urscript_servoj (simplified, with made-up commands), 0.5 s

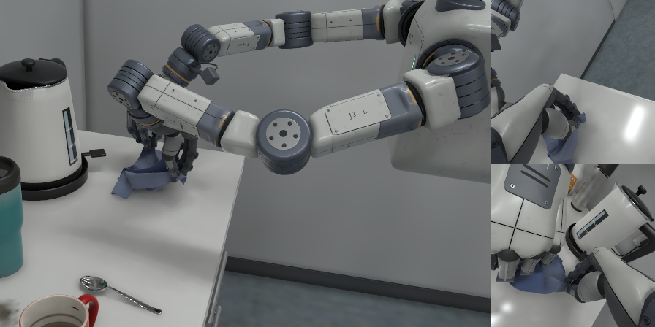R joints 72 18 -77 72 -123 57 -156, 568 15 65, 0 1 -100, 85 53 1, 0, tips 14 36 125, 21 49 125, 4 48 125, -13 47 121, -28 49 109. L joints 64 18 -44 50 84 -105 -95, 485 110 65, 1 0 -100, 53 85 1, 0, tips 15 -41 122, 21 -56 125, 4 -56 125, -12 -53 122, -28 -54 109. Torso joints 642. Camera 310 1036 628, 5 -87 -49, -99 -12 11
right: servoj([1.2597, 0.3078, -1.3353, 1.2594, -2.1414, 0.9970, -2.7157])
right: rq_move(255)
right: set_thumb([0.014, 0.036, 0.125])
right: set_index([0.021, 0.049, 0.125])
right: set_middle([0.004, 0.048, 0.125])
right: set_ring([-0.013, 0.047, 0.121])
right: set_little([-0.028, 0.049, 0.109])
left: servoj([1.1206, 0.3207, -0.7661, 0.8783, 1.4696, -1.8407, -1.6666])
left: rq_move(255)
left: set_thumb([0.015, -0.041, 0.122])
left: set_index([0.021, -0.056, 0.125])
left: set_middle([0.004, -0.056, 0.125])
left: set_ring([-0.012, -0.053, 0.122])
left: set_little([-0.028, -0.054, 0.109])
set_torso([0.642])

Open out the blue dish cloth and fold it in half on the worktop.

right: servoj([1.2862, 0.3733, -1.3334, 1.4675, -2.2550, 1.1551, -2.4156])
right: rq_move(254)
right: set_thumb([0.016, 0.047, 0.121])
right: set_index([0.020, 0.044, 0.123])
right: set_middle([0.004, 0.045, 0.124])
right: set_ring([-0.013, 0.048, 0.122])
left: servoj([1.1177, 0.4114, -0.7877, 1.0561, 1.5661, -1.8591, -1.5439])
left: rq_move(254)
left: set_thumb([0.015, -0.042, 0.122])
left: set_index([0.021, -0.054, 0.124])
left: set_middle([0.004, -0.057, 0.125])
left: set_ring([-0.012, -0.052, 0.122])
